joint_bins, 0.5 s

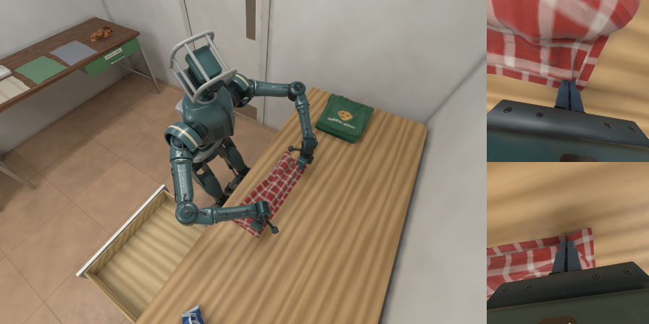R joints 70 49 -82 92 77 -83 46, 487 -260 827, 0 0 -100, -5 -100 0, 3. L joints 89 32 -110 84 91 -69 -130, 511 167 827, 0 0 -100, 4 100 0, 2. Torso joints 377. Base. Camera 646 -590 1902, -34 46 -82, 84 55 -4

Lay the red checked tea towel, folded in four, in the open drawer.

126 124 128 121 127 130 125 0 124 123 130 115 129 129 119 1 128 128 128 128
